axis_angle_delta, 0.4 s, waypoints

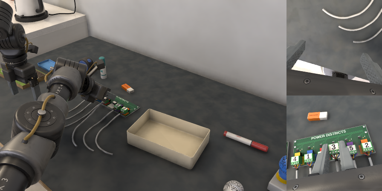R 805 49 56, 74 -10 -67, -14 -99 0, 19. L 600 233 106, 0 0 -100, 0 -100 0, 110. Camera 153 -529 619, 70 46 -55, 54 -84 -2

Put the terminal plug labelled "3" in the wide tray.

right position: -2.7 -1.2 8.7; rotation: 0.32 0.17 -0.93 4.0; gripper: 0.0
left position: 0.0 0.0 0.0
